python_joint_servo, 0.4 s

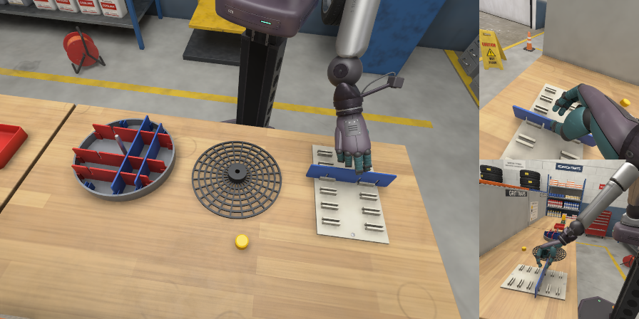R joints -75 59 -27 100 -14 -21 74, 404 487 99, -8 40 -91, 95 32 6, 16, tips 15 31 124, 24 62 126, 6 62 126, -10 41 66, -21 39 59. Torso joints 826. Base. Camera 893 352 630, -54 -22 -82, -45 89 5
arm.servo_j([-1.305, 1.031, -0.464, 1.745, -0.252, -0.372, 1.295])
arm.gripper.move(0.016)
arm.move_thumb(0.015, 0.031, 0.124)
arm.move_index(0.024, 0.062, 0.126)
arm.move_middle(0.006, 0.062, 0.126)
arm.move_ring(-0.010, 0.041, 0.066)
arm.move_little(-0.021, 0.039, 0.059)
torso.move(0.826)
base.move(0.000, 0.000, 0.000)

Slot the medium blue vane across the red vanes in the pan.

arm.servo_j([-1.306, 1.093, -0.465, 1.717, -0.218, -0.400, 1.288])
arm.gripper.move(0.009)
arm.move_thumb(0.015, 0.035, 0.124)
arm.move_index(0.024, 0.057, 0.126)
arm.move_middle(0.006, 0.057, 0.126)
arm.move_ring(-0.010, 0.041, 0.065)
